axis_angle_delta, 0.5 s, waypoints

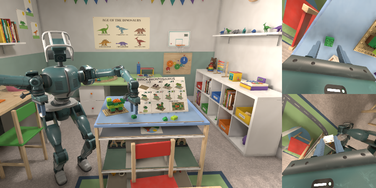R 327 -249 131, 1 -1 -100, -97 -22 0, 30. L 592 302 62, 0 0 -100, -98 18 0, 54. Base. Camera 1491 -465 584, -70 65 -31, 68 73 0

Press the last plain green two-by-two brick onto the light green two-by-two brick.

right position: 0.0 0.0 0.0; gripper: 0.0
left position: -0.1 0.1 -3.1; rotation: 0.80 0.55 -0.23 0.1
base: 0.0 0.0 0.0
